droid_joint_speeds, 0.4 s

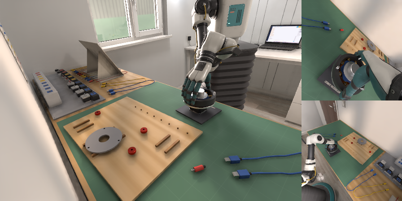R joints 26 2 100 -23 -96 35, 521 -310 78, 0 0 -100, 72 -69 0, 96, tips 17 -24 117, 21 113 119, 4 113 122, -12 110 120, -28 106 100. Torso joints 353. Base. Camera 1091 -485 387, -88 -5 -48, 0 100 -9

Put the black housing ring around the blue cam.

[-0.02, 0.00, -0.01, 0.00, 0.03, 0.01, 0.00, 0.000, 0.000, 0.000, 0.000, 0.000, 0.000, 0.000, 0.000, 0.000, 0.000, 0.000, 0.000, 0.000, 0.000, 0.000, 0.000, 0.000, 0.000, 0.000]
